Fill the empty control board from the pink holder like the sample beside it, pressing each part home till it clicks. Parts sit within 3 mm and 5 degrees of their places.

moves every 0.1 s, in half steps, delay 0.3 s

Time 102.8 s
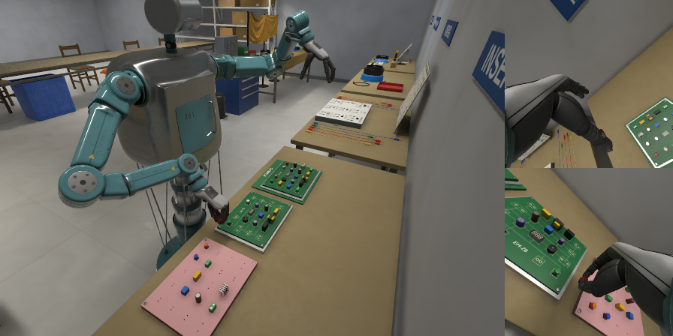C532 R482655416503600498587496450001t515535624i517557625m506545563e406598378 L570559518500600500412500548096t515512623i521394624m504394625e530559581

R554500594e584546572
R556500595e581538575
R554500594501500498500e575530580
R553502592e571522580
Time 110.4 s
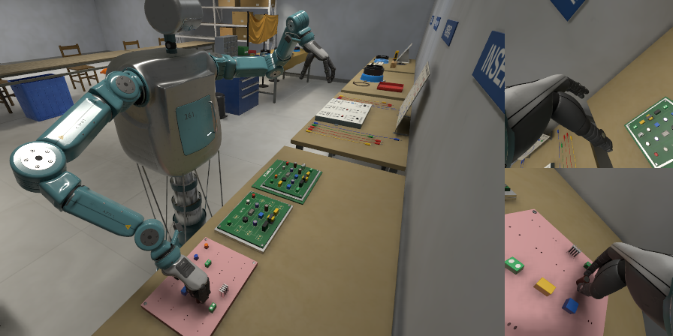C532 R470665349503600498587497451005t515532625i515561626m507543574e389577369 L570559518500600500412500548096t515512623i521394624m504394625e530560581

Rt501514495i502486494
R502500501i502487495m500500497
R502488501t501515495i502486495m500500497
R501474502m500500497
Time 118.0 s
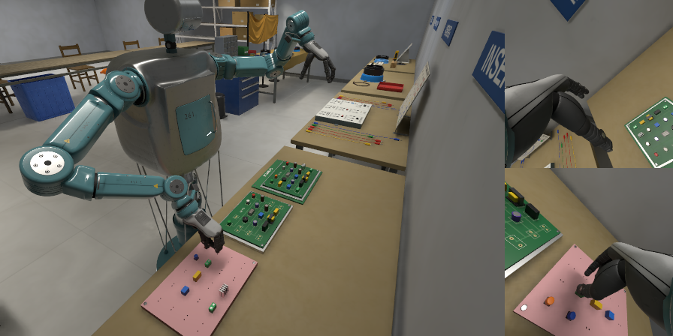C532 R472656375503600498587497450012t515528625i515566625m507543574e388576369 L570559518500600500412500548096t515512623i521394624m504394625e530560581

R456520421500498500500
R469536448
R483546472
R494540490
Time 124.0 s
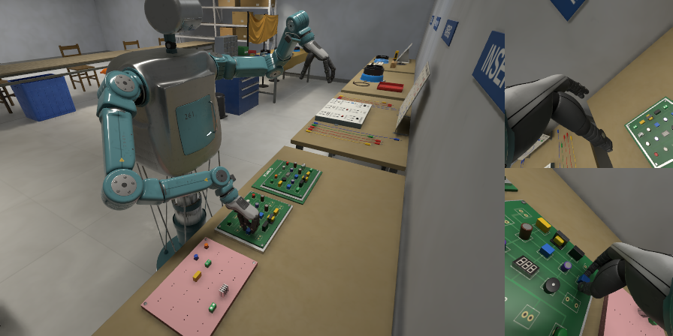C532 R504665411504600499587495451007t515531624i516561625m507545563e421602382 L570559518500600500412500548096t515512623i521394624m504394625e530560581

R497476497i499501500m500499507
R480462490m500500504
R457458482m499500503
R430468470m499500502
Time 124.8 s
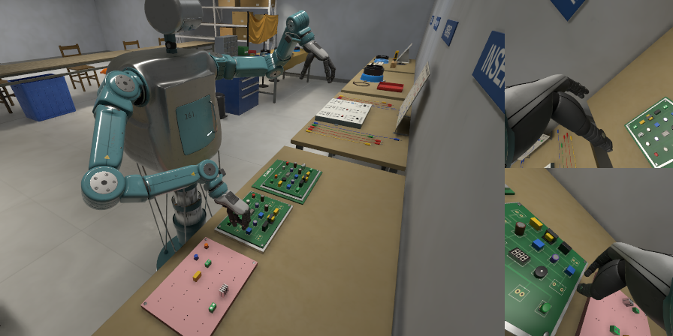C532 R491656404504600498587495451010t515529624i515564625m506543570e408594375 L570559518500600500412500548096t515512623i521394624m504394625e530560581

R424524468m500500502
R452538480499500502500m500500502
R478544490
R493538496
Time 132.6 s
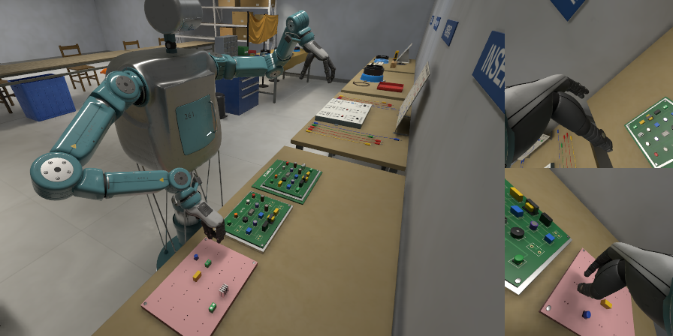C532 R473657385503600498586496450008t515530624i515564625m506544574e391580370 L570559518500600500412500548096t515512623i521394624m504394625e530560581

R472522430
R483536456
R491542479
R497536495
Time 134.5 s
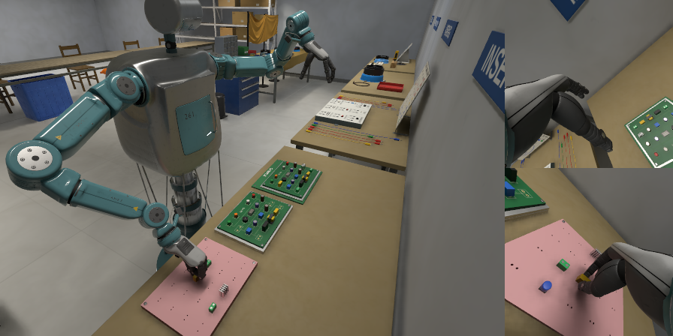C532 R466667366503600498587496451002t515533625i516557626m506544574e385576370 L570559518500600500412500548096t515512623i521394624m504394625e530559581

R500484500t501513496m500500497
R505466505i502488496m500500497
R510448515m500500497
R521446535
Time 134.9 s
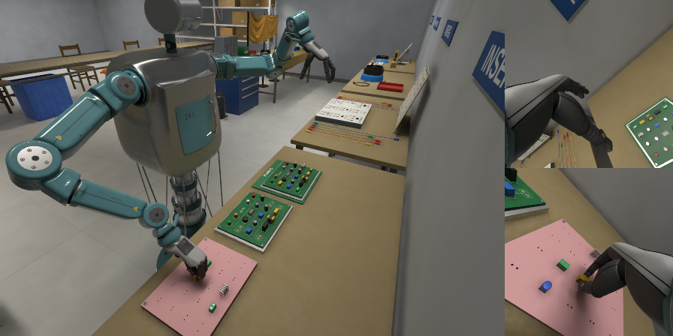C532 R466666366503600498587496451000t515535624i516557625m507544571e385575370 L570559518500600500412500548096t515512623i521394624m504394625e530559581

R536460562m500500497e523504494
R549478585e542532498
R555488593
R554496594t502512496m500500497
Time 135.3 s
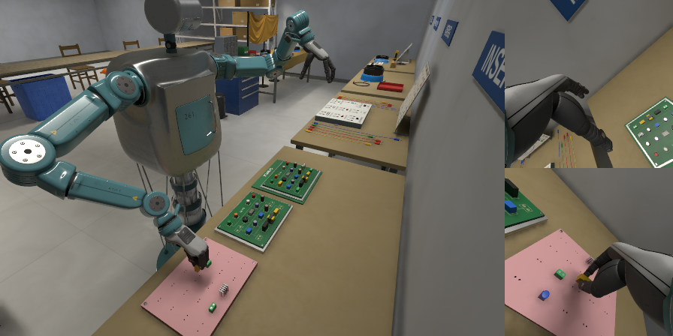C532 R470656371503600498587496451000t515535624i517557625m507544568e386573369 L570559518500600500412500548096t515512623i521394624m504394625e530559581

R554500594
R554502594
R555500593m500501498e580560527
R550504587e576554532
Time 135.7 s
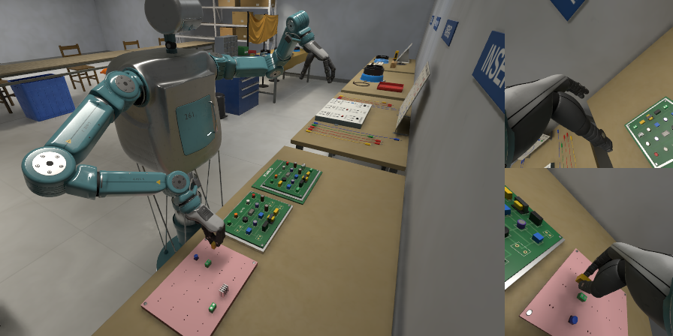C532 R482654393503600498587496451000t515535624i517557625m507544565e398585371 L570559518500600500412500548096t515512623i521394624m504394625e530560581

R545514577e567550536
R532526557e548542535
R518536532e526530526
R509536513e510520517
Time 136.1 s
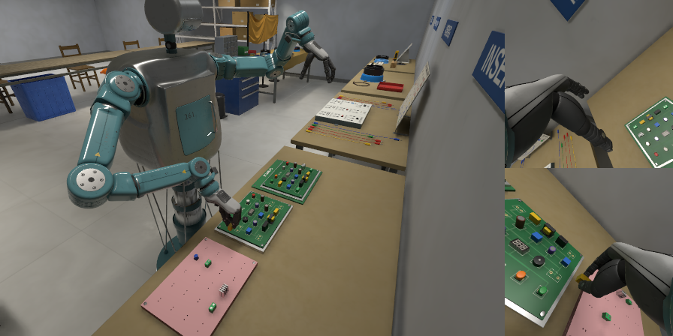C532 R492655409503600498587496451001t515535624i517557625m507545563e413597377 L570559518500600500412500548096t515512623i521394624m504394625e530559581

R503530503e501512511
R499518502e499506504
hold
hold
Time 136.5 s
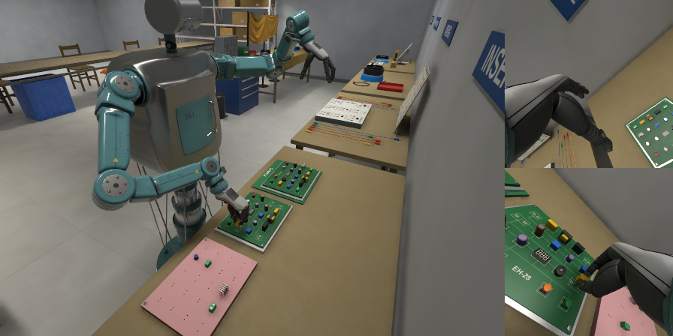C532 R495662416503600498587496451001t515535624i517557625m507545563e417602381 L570559518500600500412500548096t515512623i521394624m504394625e530560581

hold
R498500499499506496500
R496502501498510493500
R496502501500508494500
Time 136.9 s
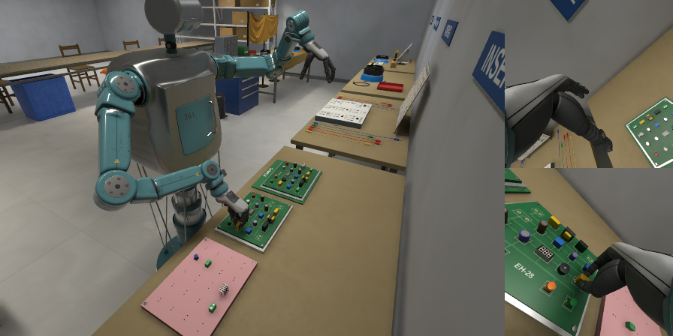C532 R495663416503600498587496451001t515535624i517557625m507545563e417602381 L570559518500600500412500548096t515512623i521394624m504394625e530560581

R500502500
R500506500
R500508500
R500508500
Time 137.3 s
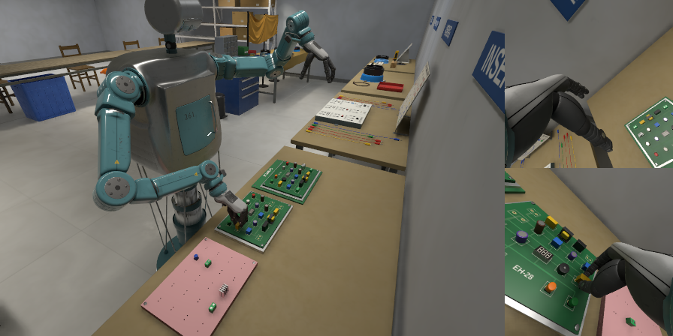C532 R495663416507600497585493447001t515535624i517557625m507545563e415603382 L570559518500600500412500548096t515512623i521394624m504394625e530560580

R500506500
Rt503512496
hold
hold
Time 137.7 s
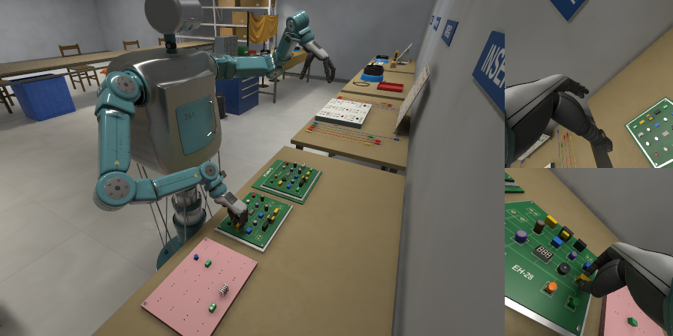C532 R495665416507600497585493447001t515535624i517557625m507545563e415604383 L570559518500600500412500548096t515512623i521394624m504394625e530560580

Rt501506498i500494498
R500498500t499500500i500499500
Rt499499500i500501500
Rt500499500i501502500
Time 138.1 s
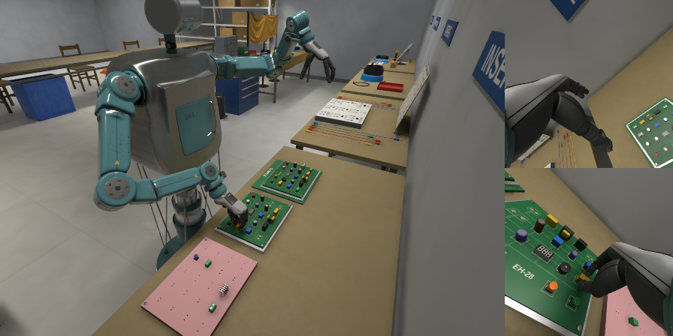C532 R495665416507600497585493447001t516535624i517557625m507545563e415604383 L570559518500600500412500548096t515512623i521394624m504394625e530560580

Rt500498500i500502500
Rt501497500i500503500
Rt500498500
R500498500i499503500m500500502
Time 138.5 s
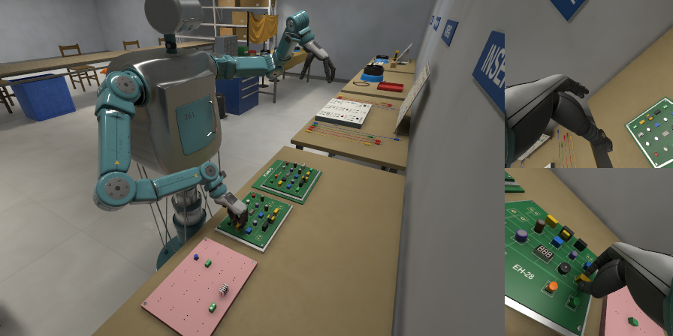C532 R495665416507600497585493447004t515533624i517559626m507545563e415604383 L570559518500600500412500548096t515512623i521394624m504394625e530560580

R500488500m500499507
R499474496m500499505
R496464478m500499507
R490460454499498502500t500499500m500500505
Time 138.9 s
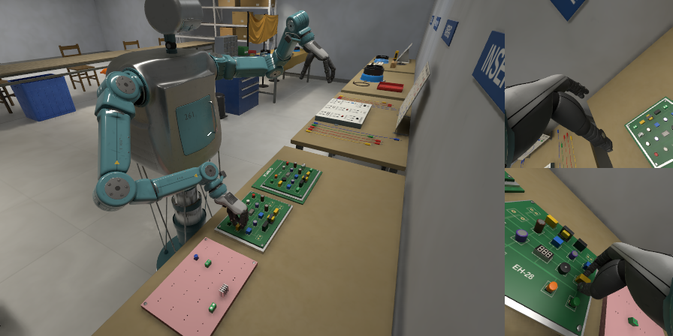C532 R495664416507600497585493447007t515531624i516563626m507545565e415604382 L570559518500600500412500548096t515512623i521394624m504394625e530560580

R486472423m500500505
R482488401e454440458
R479496390499498502500
R480498388
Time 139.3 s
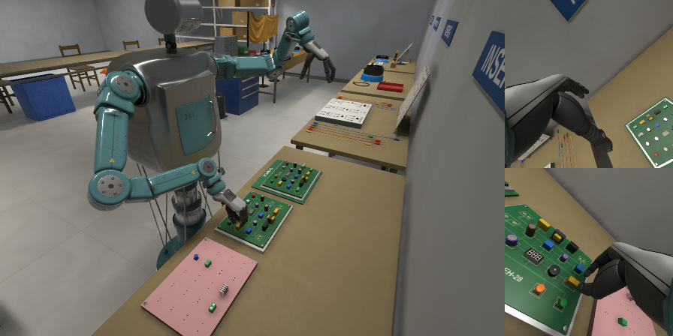C532 R493657409506600497585493448008t515531624i516563626m507544572e411597377 L570559518500600500412500548096t515512623i521394624m504394625e530560581

R480500388502498501500m500500501
R479500390502498501500
R479500390
R479500390499498502500
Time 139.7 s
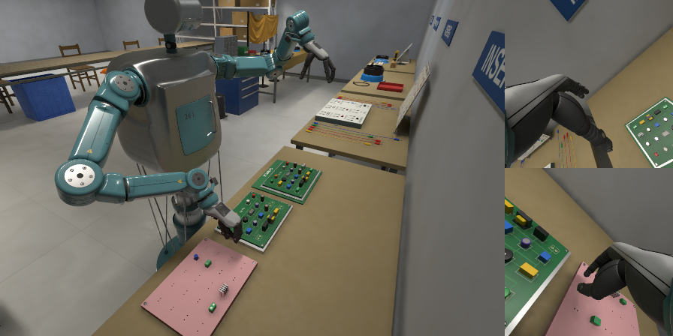C532 R489656387505600497586494449008t515530624i516563626m507544574e401585370 L570559518500600500412500548096t515512623i521394624m504394625e530560581

R479500390
R481504393499498502500
R482514403
R486524419501498502500e514492496
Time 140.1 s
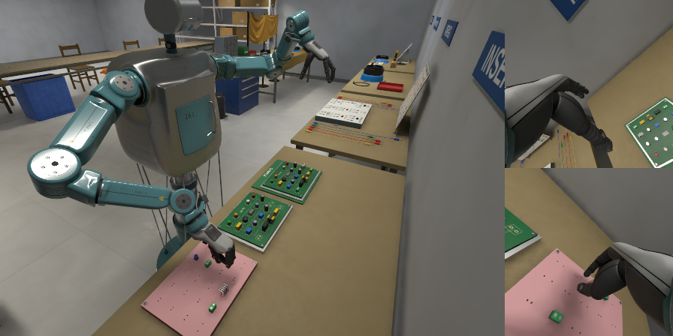C532 R485656364504600498587495450008t515530624i516563626m507544574e395578368 L570559518500600500412500548096t515512623i521394624m504394625e530560581

R491536450
R496544476
R498540493
R499526498
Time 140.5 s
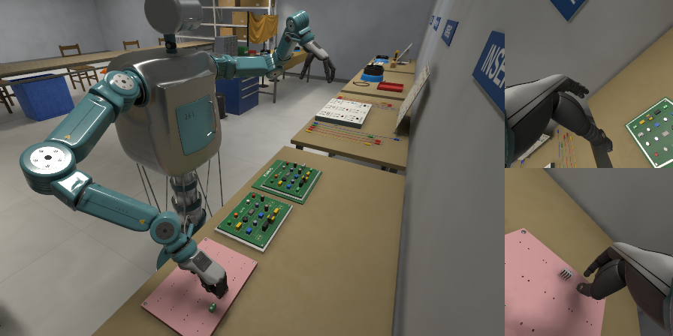C532 R481660345503600499587497451008t515530624i516563626m507544574e397576367 L570559518500600500412500548096t515512623i521394624m504394625e530560581

R500512500
hold
R500500500
hold
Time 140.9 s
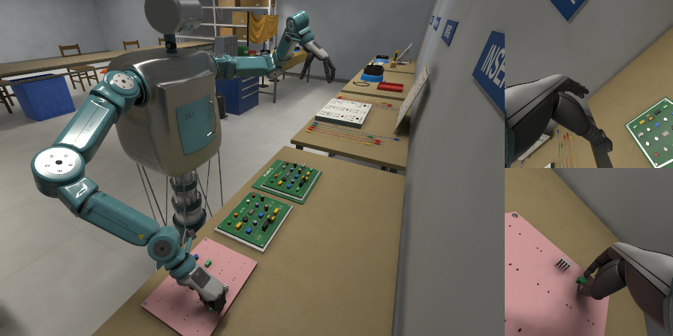C532 R481667343503600499587497451008t515530624i516563626m507544574e399580368 L570559518500600500412500548096t515512623i521394624m504394625e530560581

hold
R500502500498502499500t500504501i500494500
hold
R499502502t500505500i501493500
Rt500506500i501493500
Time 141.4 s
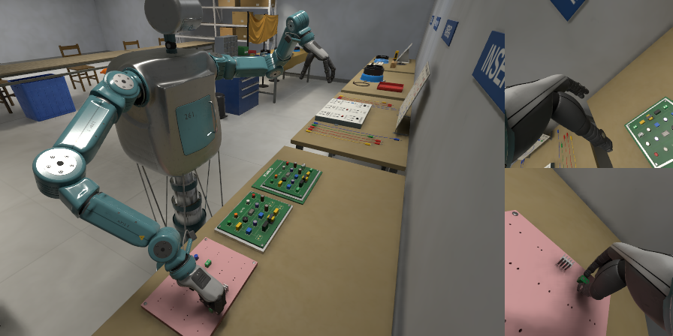C532 R481667343503600498587496451007t515531624i516562626m507544574e399580368 L570559518500600500412500548096t515512623i521394624m504394625e530560581

Rt500504499i501496499
Rt500509497i501491496m500500498
R500502500t501513495i502487494m500500497
R500500500t501515495i502486494m500500497
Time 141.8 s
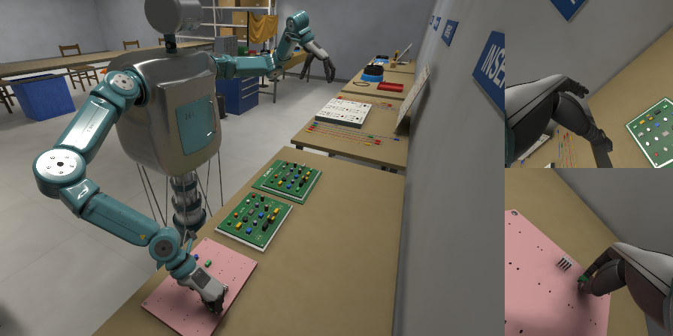C532 R481667343503600498587496451002t515534625i516558627m507544574e399580369 L570559518500600500412500548096t515512623i521394624m504394625e530560581

R500488500t502514495m500500497
R501474502m500500497
R507456510m500500497
R515444527
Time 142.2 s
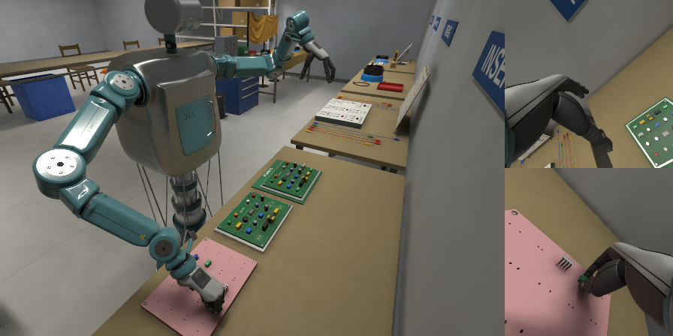C532 R481667343503600498587496451000t515535624i516557626m507544571e399580368 L570559518500600500412500548096t515512623i521394624m504394625e530560581

R528450554m500500497
R542468580
R550486595
R551496598t502513496m500500497e540526505
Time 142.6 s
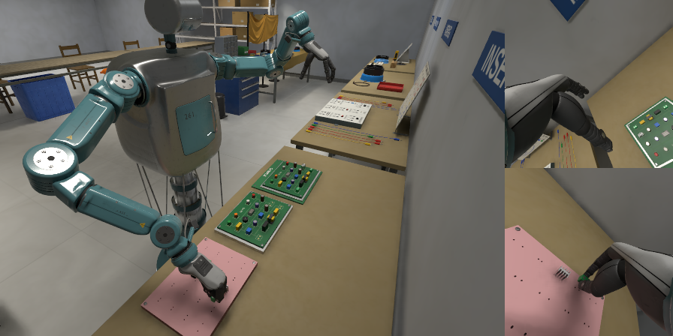C532 R485656351503600498587496451000t515535624i516557626m507544567e397576368 L570559518500600500412500548096t515512623i521394624m504394625e530560581

R551500598
R551500598
R549500597m500501498
R549500597
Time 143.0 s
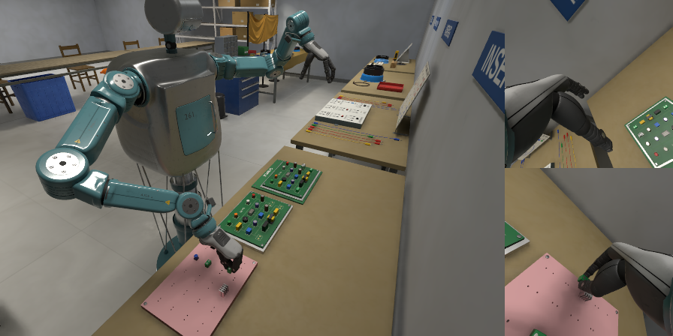C532 R494655369503600498587496451000t515535624i516557626m507544565e404582369 L570559518500600500412500548096t515512623i521394624m504394625e530560580

R551500598e563536526
R550502595501498498500e566534529
R546508586e561532534
R537518573e552534536
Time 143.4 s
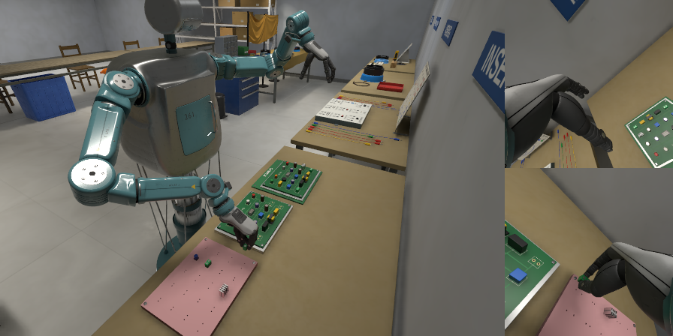C532 R506655392503600498587496451001t515535624i516557626m507545563e416590373 L570559518500600500412500548096t515512623i521394624m504394625e530560580

R524530548e535528531
R511540526
R504534507
R501524502
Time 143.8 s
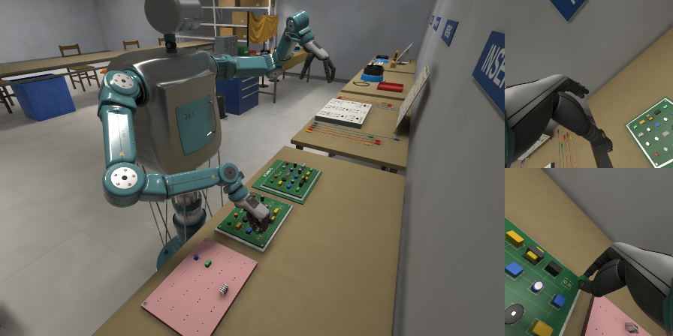C532 R513660405504600498587496451001t515535624i516557626m507545563e427597380 L570559518500600500412500548096t515512623i521394624m504394625e530560581

R500512500
hold
hold
R498502499496502499500
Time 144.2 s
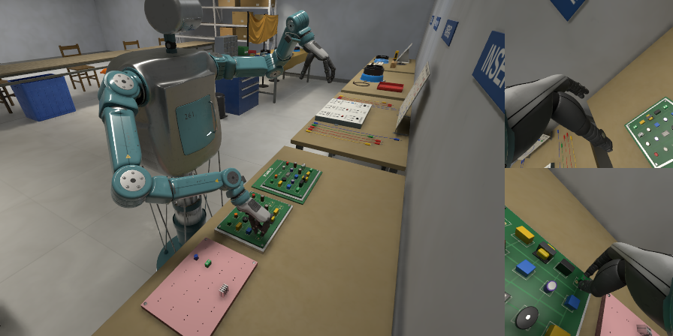C532 R513664405504600498587496451001t515535624i516557626m507545563e428599382 L570559518500600500412500548096t515512623i521394624m504394625e530560581

R498504499494504498500
R499508502
R500508500
R500508500
R500506500
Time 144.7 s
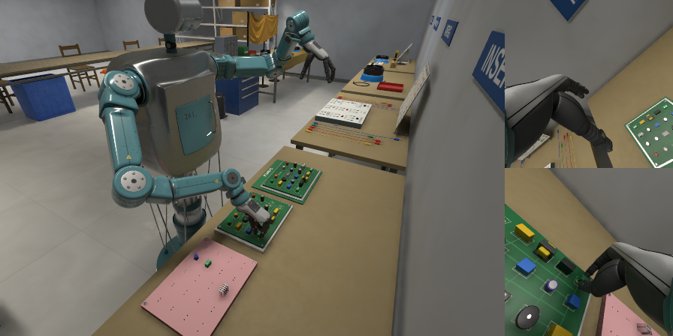C532 R513665405504600495586494450001t515535624i516557626m507545563e428600383 L570559518500600500412500548096t515512623i521394624m504394625e530560581

hold
hold
R500500500t502510497i502489496
Rt501503499i501496499
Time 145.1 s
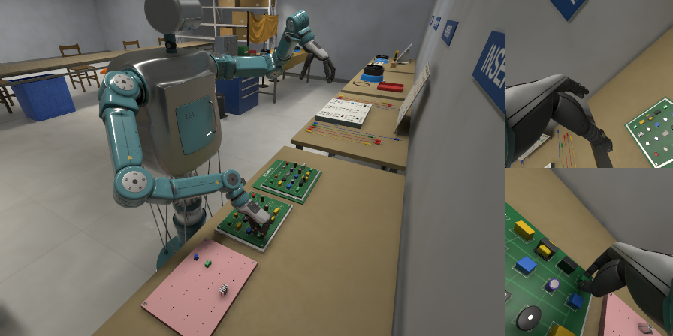C532 R513666405505600495586494450001t515535624i516557626m507545563e428601384 L570559518500600500412500548096t515512623i521394624m504394625e530560581

R499498502t500499500i500501500
Rt500499500i500501500
R500500500t500498500i500502500
Rt500498500i500502500
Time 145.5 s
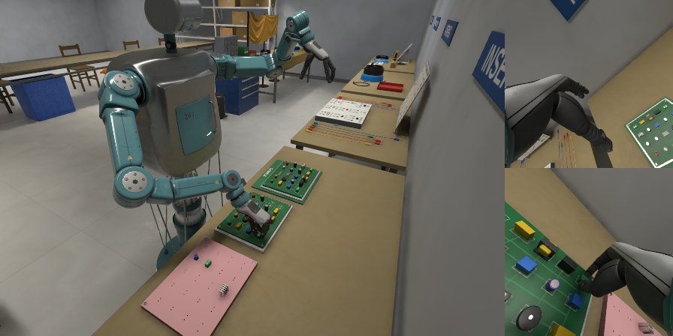C532 R513666405504600495586494450002t515534624i516558626m507545563e428601384 L570559518500600500412500548096t515512623i521394624m504394625e530560581

Rt500495500i499506499m500500502
R500498500t500497500i499505499
R500488500t500499500i499503500m500499507
R497474497i500501500m500497506
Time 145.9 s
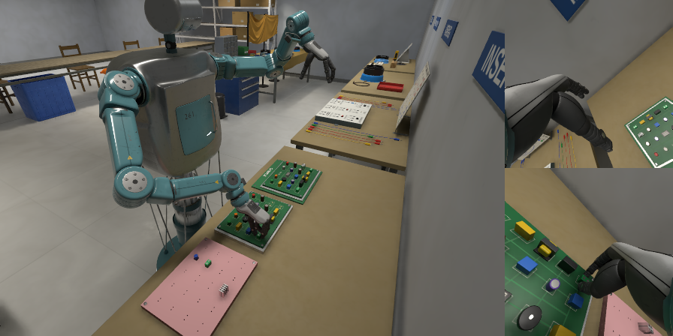C532 R513666405504600495586494450006t515531624i516560626m507545563e428601384 L570559518500600500412500548096t515512623i521394624m504394625e530560581

R482460489m499499507
R463456475m499500505
R439468458e441464458
R421484442502500501500i500499500m500500502e419456454
